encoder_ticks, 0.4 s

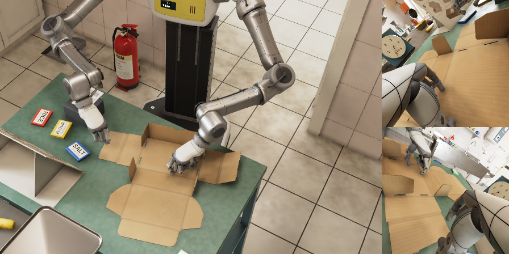R joints 43 43 -49 99 60 -52 7, 679 -124 879, 1 14 -99, 68 73 10, 22, tips 15 24 122, 17 77 123, 6 47 80, -11 43 72. L joints 42 45 -50 94 59 -52 1, 687 194 832, 1 1 -100, -69 72 0, 39, tips 13 -13 128, 16 -88 129, 6 -47 80, -11 -43 71. Torso joints 753. Base. Camera 1778 466 2362, -64 -15 -75, -28 96 5
2541,2537,1494,3174,2735,1461,2133,22,15,24,122,17,77,123,6,47,80,-11,43,72,2522,2562,1478,3115,2722,1457,2061,39,13,-13,128,16,-88,129,6,-47,80,-11,-43,71,753,0,0,2048

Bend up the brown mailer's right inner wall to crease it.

2532,2511,1477,3099,2769,1502,2055,22,15,24,122,17,77,123,6,48,80,-11,43,72,2511,2551,1471,3094,2719,1476,2049,23,15,-23,128,16,-90,130,7,-47,80,-10,-43,72,751,0,0,2048
